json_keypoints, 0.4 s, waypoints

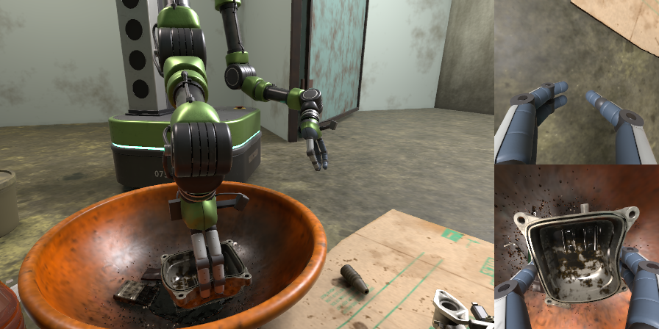R 308 -625 65, 5 -4 -100, 58 -81 6, 99, tips 0 -58 146, 12 57 147, -12 60 146. L 481 -91 106, 28 -32 -91, -30 -92 23, 26, tips 0 22 146, 12 -21 146, -12 -21 146. Camera 502 -1035 388, -25 92 -29, 96 26 -1
{"right": {"points": [302.4, -620.1, 185.0, 273.7, -576.3, 61.7, 342.6, -673.5, 68.9], "thumb": [0.0, -58.1, 145.8], "index": [11.5, 57.1, 146.7], "middle": [-11.5, 59.7, 146.5]}, "left": {"points": [447.1, -52.5, 214.3, 473.6, -112.3, 111.1, 487.7, -69.4, 100.3], "thumb": [0.0, 22.4, 145.5], "index": [11.5, -21.0, 146.2], "middle": [-11.5, -21.0, 146.2]}}

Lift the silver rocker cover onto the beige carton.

{"right": {"points": [302.1, -585.5, 213.0, 287.8, -564.0, 84.8, 348.1, -646.1, 106.6], "thumb": [0.0, -41.5, 146.8], "index": [11.5, 42.9, 147.8], "middle": [-11.5, 42.8, 148.3]}, "left": {"points": [447.1, -52.5, 214.3, 473.6, -112.5, 111.1, 487.8, -69.2, 100.2], "thumb": [0.0, 22.7, 145.6], "index": [11.5, -21.4, 146.3], "middle": [-11.5, -21.4, 146.3]}}
